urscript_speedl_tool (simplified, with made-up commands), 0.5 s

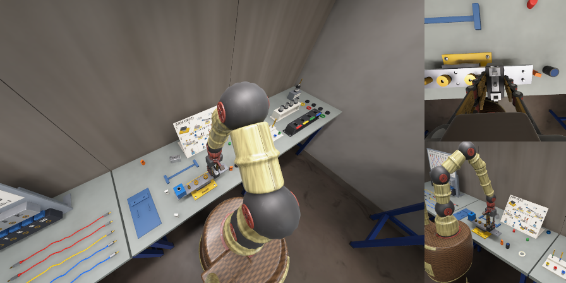R 13 850 435, 0 100 1, 84 0 55, 39. Base. Camera 1822, 0 78 62, 100 0 0

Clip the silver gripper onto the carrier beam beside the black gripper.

speedl(in_tool([0.000, 0.000, 0.000, 0.00, 0.00, 0.00]), a=5)
rq_move(158)
set_base([0.000, 0.000, 0.000])
